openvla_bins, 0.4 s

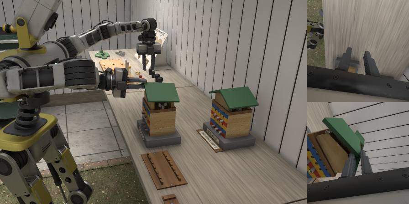R -40 -74 1178, 95 2 30, 14 -92 -37, 14. L -24 -173 1448, -1 91 41, 97 -9 24, 30. Base. Camera 666, 1 -91 -41

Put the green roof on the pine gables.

130 136 132 130 132 121 1 128 128 128 128 128 128 70 128 128 128
